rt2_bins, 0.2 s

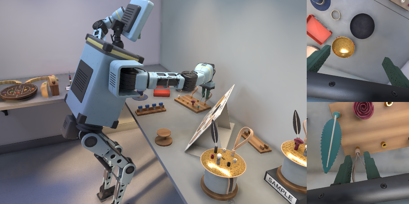R 663 -212 87, 2 1 -100, -7 100 1, 26. L 455 437 421, 0 0 -100, 0 100 0, 110. Base. Camera -436 -1302 774, 47 77 -44, 85 -52 1

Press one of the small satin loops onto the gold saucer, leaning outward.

0 128 127 117 127 129 128 195 128 128 128 128 128 128 0 128 128 128
